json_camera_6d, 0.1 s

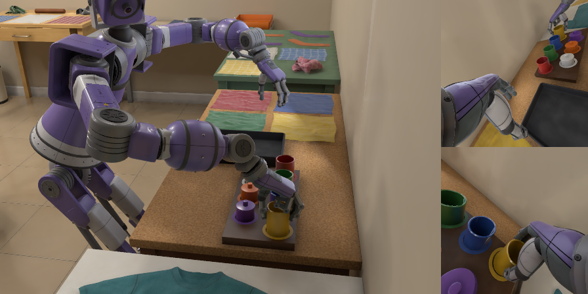R 147 171 1163, 3 90 44, 100 0 -5, 51, tips 15 13 124, 24 79 125, 7 79 125, -10 43 56. L 178 -165 1603, 2 90 44, -71 -30 64, 72, tips 15 -3 124, 24 -90 126, 6 -90 126, -10 -40 66. Base. Camera 1541, -2 -90 -44
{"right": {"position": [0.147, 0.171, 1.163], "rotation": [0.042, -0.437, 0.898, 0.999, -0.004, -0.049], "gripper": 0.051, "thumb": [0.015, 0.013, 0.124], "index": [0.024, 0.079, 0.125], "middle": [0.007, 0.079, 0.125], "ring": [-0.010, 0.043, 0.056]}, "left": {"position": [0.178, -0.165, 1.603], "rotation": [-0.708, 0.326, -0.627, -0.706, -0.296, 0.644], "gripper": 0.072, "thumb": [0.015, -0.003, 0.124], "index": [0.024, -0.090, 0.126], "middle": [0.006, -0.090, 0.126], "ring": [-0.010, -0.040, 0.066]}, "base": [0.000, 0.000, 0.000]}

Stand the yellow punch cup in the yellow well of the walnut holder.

{"right": {"position": [0.147, 0.174, 1.164], "rotation": [0.042, -0.437, 0.898, 0.999, -0.004, -0.049], "gripper": 0.036, "thumb": [0.015, 0.030, 0.122], "index": [0.023, 0.071, 0.124], "middle": [0.006, 0.069, 0.123], "ring": [-0.010, 0.043, 0.056]}, "left": {"position": [0.178, -0.166, 1.603], "rotation": [-0.708, 0.326, -0.627, -0.706, -0.296, 0.644], "gripper": 0.072, "thumb": [0.016, -0.003, 0.124], "index": [0.024, -0.091, 0.126], "middle": [0.006, -0.091, 0.126], "ring": [-0.010, -0.040, 0.066]}, "base": [0.000, 0.000, 0.000]}
